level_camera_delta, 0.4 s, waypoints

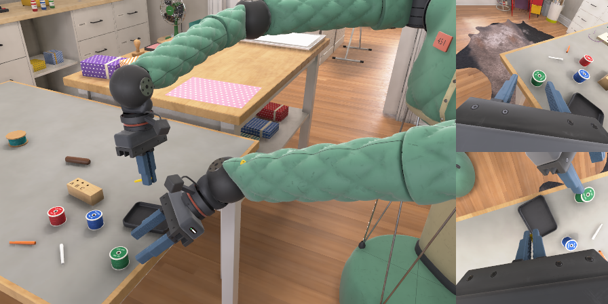R -173 478 700, 11 98 -16, -51 -9 -86, 6. L -162 516 533, -80 53 -28, -33 0 94, 58. Camera 573, 0 50 86, 100 -1 0

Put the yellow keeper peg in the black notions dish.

R516532471515491515494 L550470425500500500500
